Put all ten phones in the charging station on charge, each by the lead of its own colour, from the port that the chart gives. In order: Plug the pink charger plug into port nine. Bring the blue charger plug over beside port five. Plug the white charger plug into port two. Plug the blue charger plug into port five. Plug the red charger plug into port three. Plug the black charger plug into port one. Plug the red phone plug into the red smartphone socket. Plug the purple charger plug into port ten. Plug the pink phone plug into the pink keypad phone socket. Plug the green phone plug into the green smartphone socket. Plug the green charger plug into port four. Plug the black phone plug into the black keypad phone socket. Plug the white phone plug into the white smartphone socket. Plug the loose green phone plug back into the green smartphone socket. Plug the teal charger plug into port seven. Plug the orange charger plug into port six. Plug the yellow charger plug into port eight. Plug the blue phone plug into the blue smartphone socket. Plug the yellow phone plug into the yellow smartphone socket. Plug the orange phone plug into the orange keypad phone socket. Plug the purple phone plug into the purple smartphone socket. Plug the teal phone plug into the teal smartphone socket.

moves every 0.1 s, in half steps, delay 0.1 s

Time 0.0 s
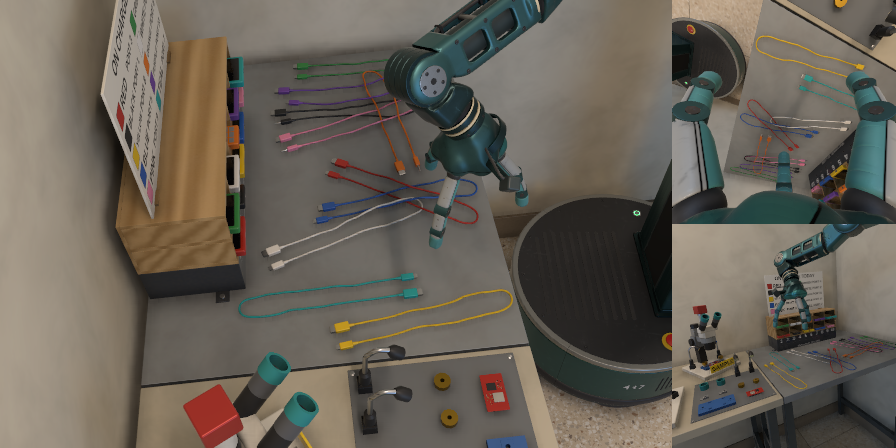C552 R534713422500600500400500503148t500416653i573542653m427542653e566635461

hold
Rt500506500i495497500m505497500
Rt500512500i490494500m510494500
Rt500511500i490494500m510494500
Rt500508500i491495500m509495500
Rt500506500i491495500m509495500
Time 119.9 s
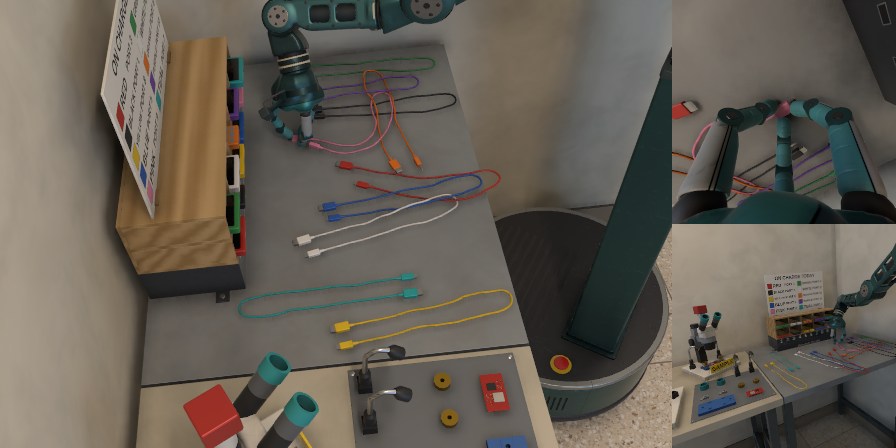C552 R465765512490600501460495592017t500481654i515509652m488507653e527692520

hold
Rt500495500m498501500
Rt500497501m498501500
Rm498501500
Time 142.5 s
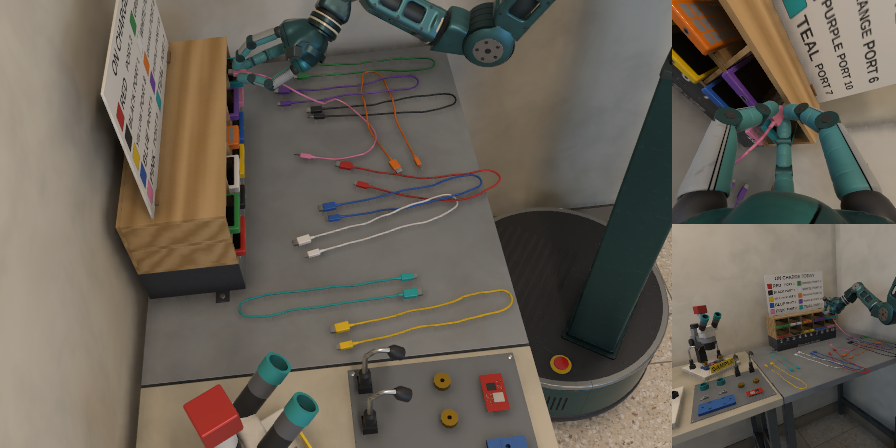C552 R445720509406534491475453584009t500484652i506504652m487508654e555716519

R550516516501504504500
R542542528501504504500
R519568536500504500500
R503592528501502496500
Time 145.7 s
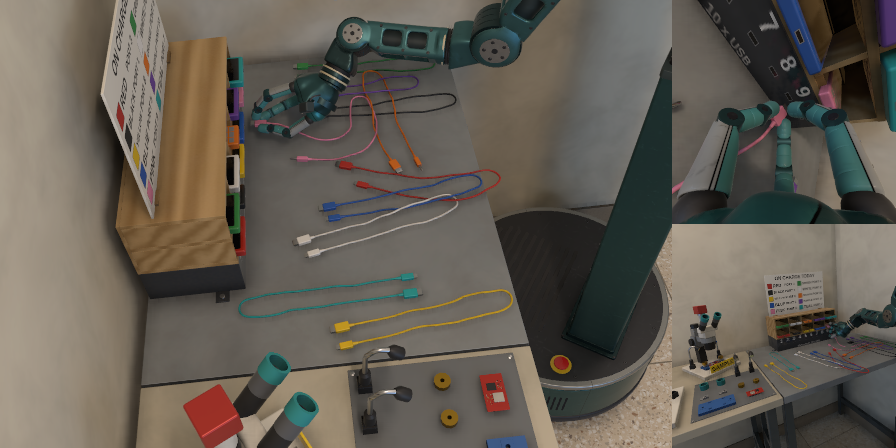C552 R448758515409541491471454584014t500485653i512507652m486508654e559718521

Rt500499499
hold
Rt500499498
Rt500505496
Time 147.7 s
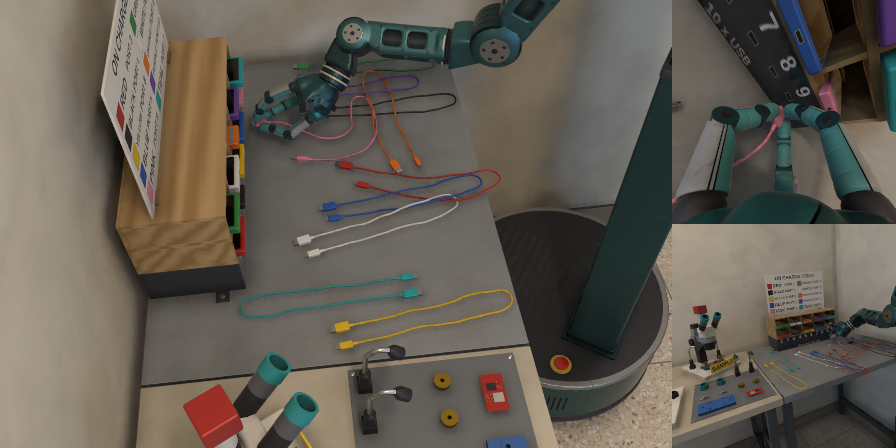C552 R448758515409541491471454584010t500485649i507504652m486508654e559718521

hold
hold
hold
hold
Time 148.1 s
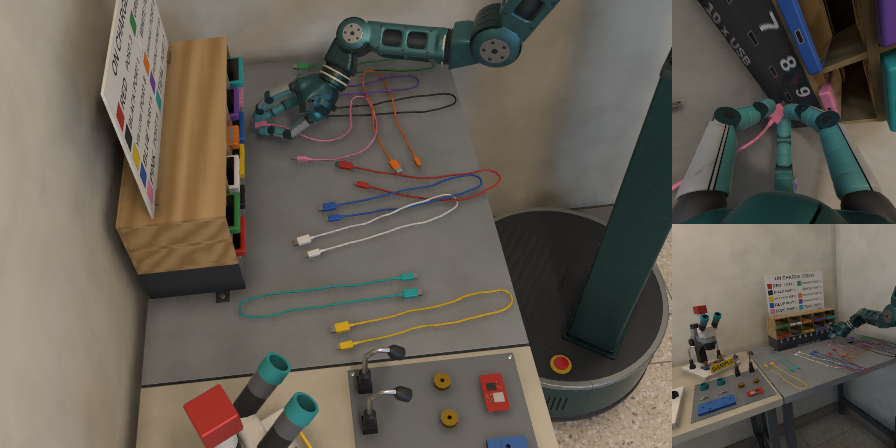C552 R448758515409541491471454584010t500480654i507504652m490506652e559718521

hold
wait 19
Rt500504497
Rt500505496
Rt500506496m509495495
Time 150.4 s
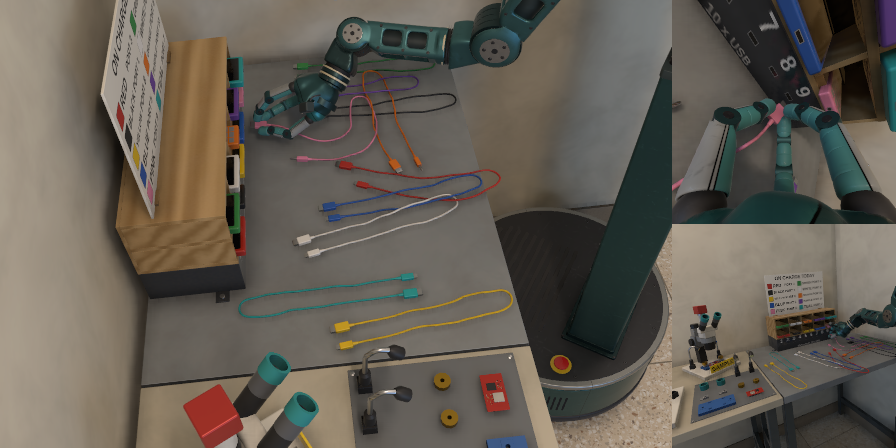C552 R448758515409541491471454584010t500479654i507504652m491505652e559718521

Rt500510494
Rt500513494
Rt500513495
Rt500501501m504498498
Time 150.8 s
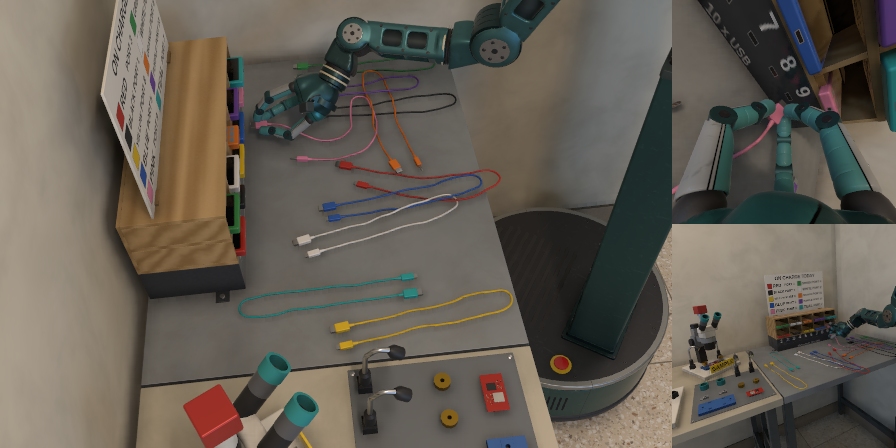C552 R448758515409541491471454584010t500480652i507504652m490506652e559718521

Rt500505501m499501500
Rt500505501
Rt500506501
Rt500509498m503498499
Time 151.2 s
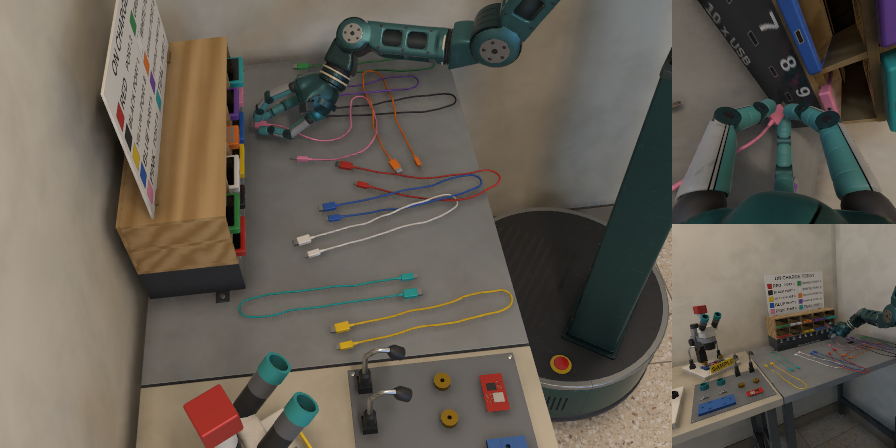C552 R448758515409541491471454584011t500481654i507504652m487508653e559718521

Rt500510496m506496498
Rt500507495m508496497
hold
hold
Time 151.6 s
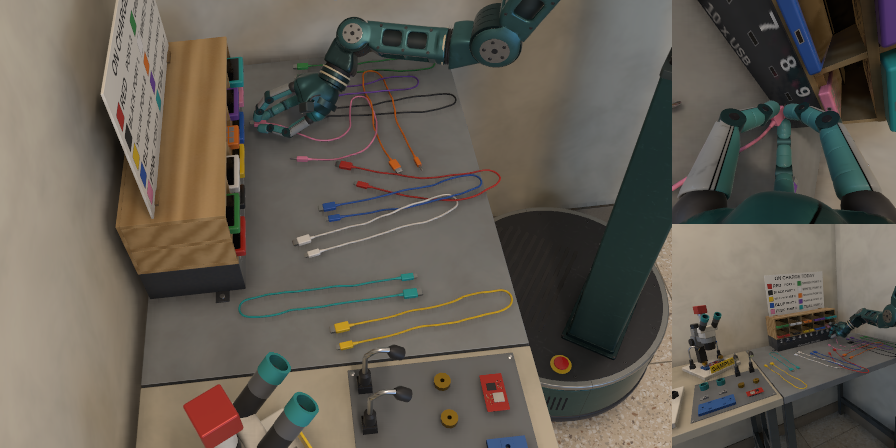C552 R448758515409541491471454584010t500485653i507504652m485509654e559718521

hold
hold
hold
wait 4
R519480499501500504500
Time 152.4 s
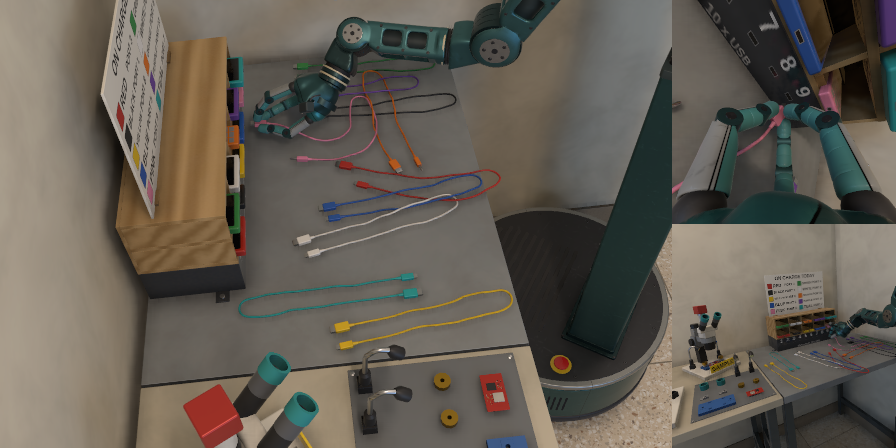C552 R448758515409541491471454584010t500484653i507504652m485508654e559718521

R536458498502500509500
R536434491501502511500
R521414483500502515500
R508402479500500515500
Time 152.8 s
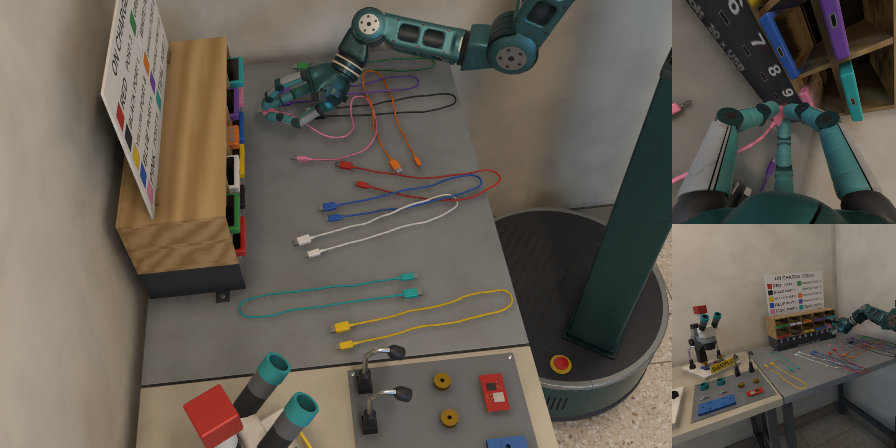C552 R454745514406534492476452584010t500484653i507504652m485508654e568721518

R498402479501500513500
R481408478499498510500
R465420478498498508500
R450448486498498501500
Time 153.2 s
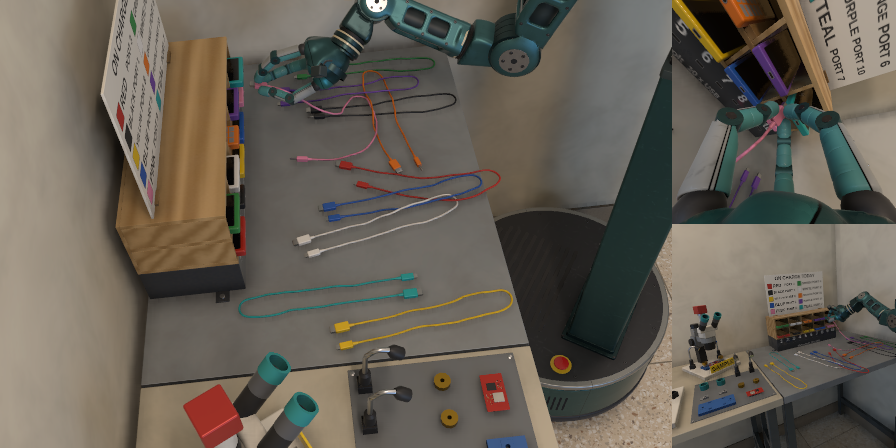C552 R451725509404527492479450584010t500484653i507504652m485508654e565720518

R446476491497498497500
R464494496
hold
R500500500
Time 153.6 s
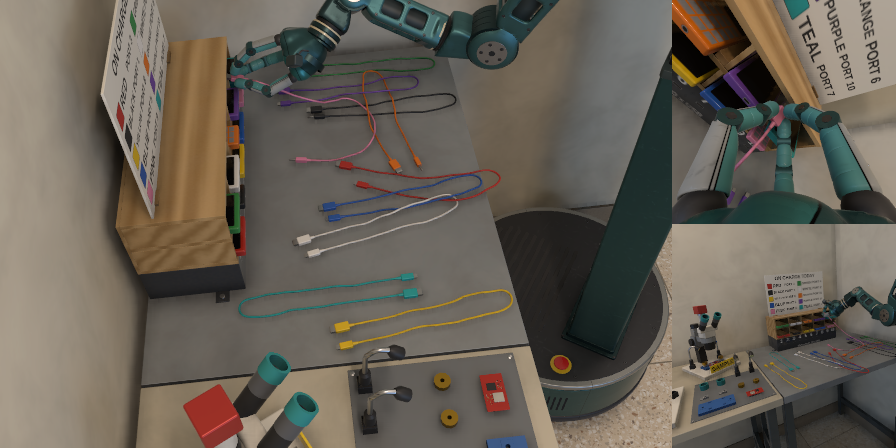C552 R443723508405528490477452585010t500484653i507504652m485508654e557717518

hold
hold
R496498499
R494498498
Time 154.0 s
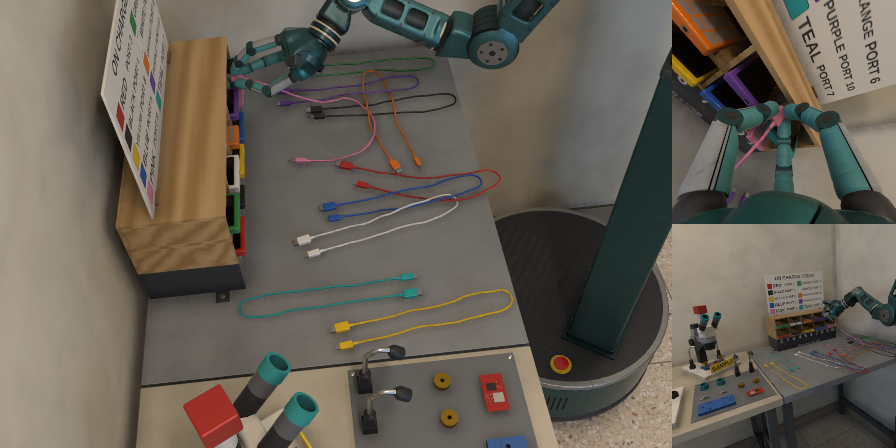C552 R443722508404528490477452585010t500484653i507504652m485508654e557717518

R497494497
R501492498
R502490501
R502492501
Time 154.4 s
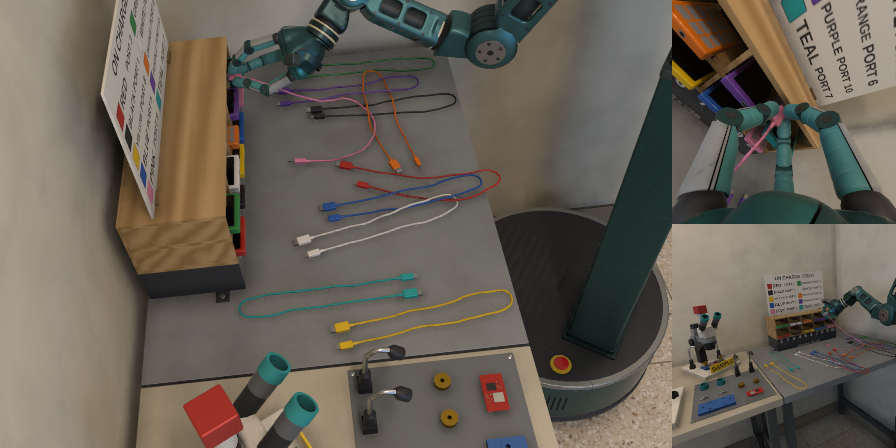C552 R443721507405528490477452585010t500484653i507504652m485508654e556716518

R502492501
R502494501
R502494501
R502492501
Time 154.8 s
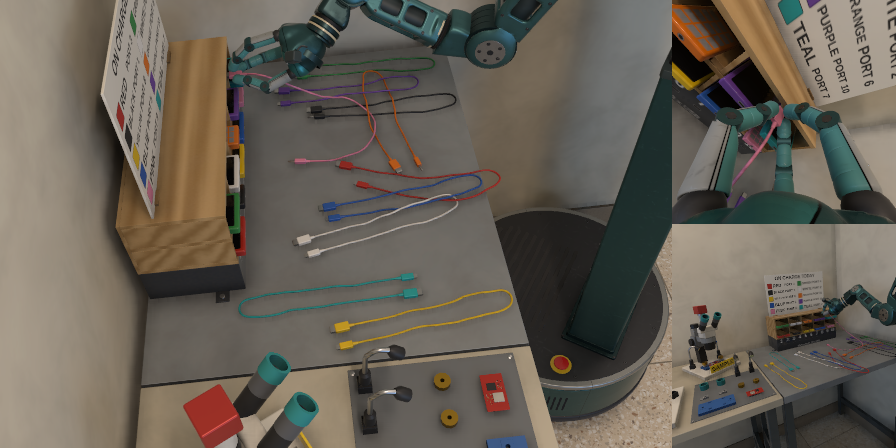C552 R443720508405528490477452585010t500484653i507504652m486508654e556716518

hold
R502498501
R506502500
R508504500
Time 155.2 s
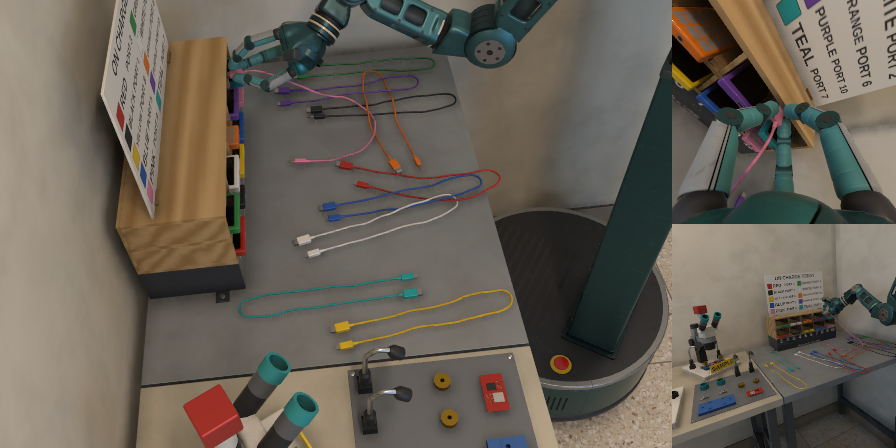C552 R444719508405528490477452585010t500484653i507504652m486508654e556717518

hold
R502500501
hold
hold
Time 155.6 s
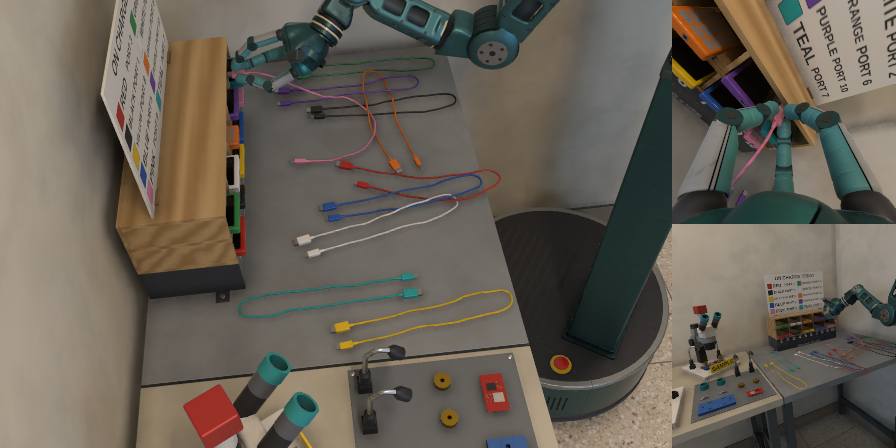C552 R444720508404528490477452585010t500484653i507504652m486508654e557717518

R529506508501502502500
R553516517501504502500
R547544532502506501500
R520570539501506496500
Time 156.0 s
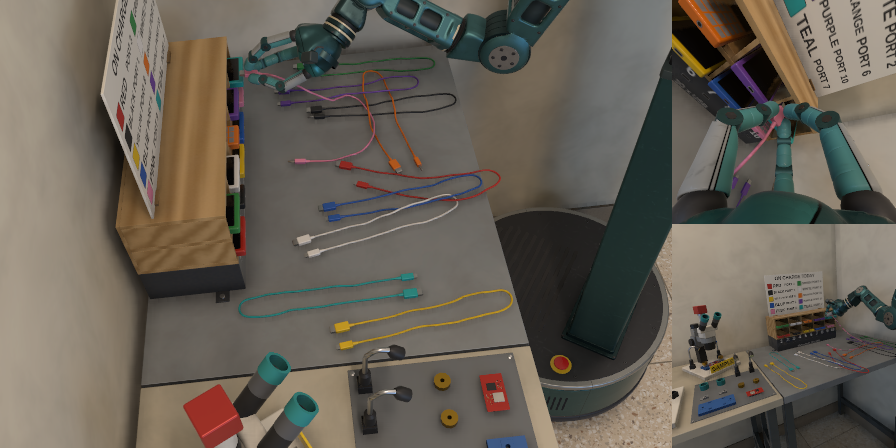C552 R453726512404527494480451585010t500484653i507504652m486508654e565720518

R504596530502502492500
R496606513501498490500
R493608502501498488500
R490600499499498487500
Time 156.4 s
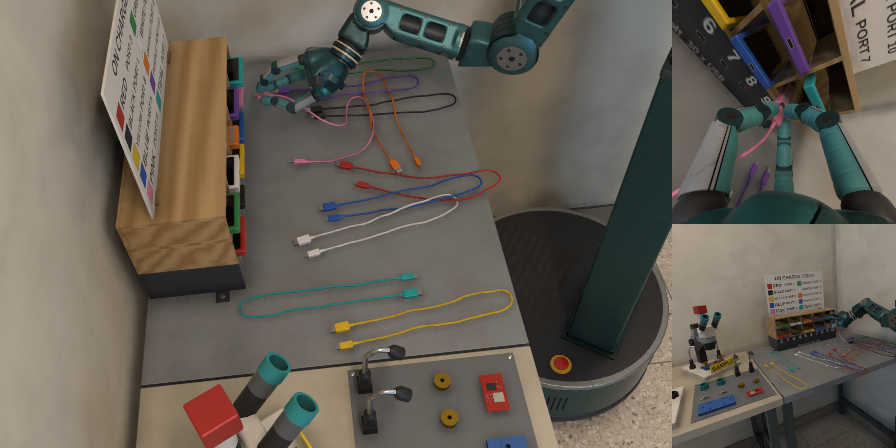C552 R451748515406535493476452584010t500484653i507504652m486508654e566721519

R478578498499496487500
R467552499499498489500
R475526499500498492500
R492508498
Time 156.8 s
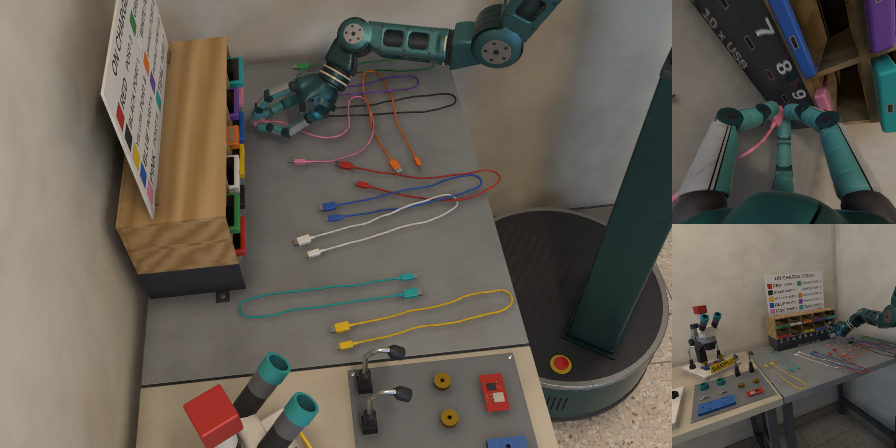C552 R446758515409540491471454584010t500484653i507504652m486508654e558717521

hold
hold
R500500500
hold
